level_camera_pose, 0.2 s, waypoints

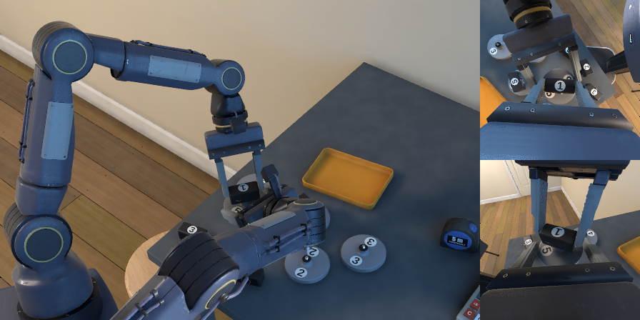R -115 1195 1082, -52 48 70, 80 -1 60, 89. L -118 1157 1088, 8 87 -49, -98 0 -18, 59. Camera 2162, -8 70 71, 99 11 0
R471799520448548570580499560089 L470789522508587451402500482059

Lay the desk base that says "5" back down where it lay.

R471798520448548571580500559073 L470789522526587458415499447047
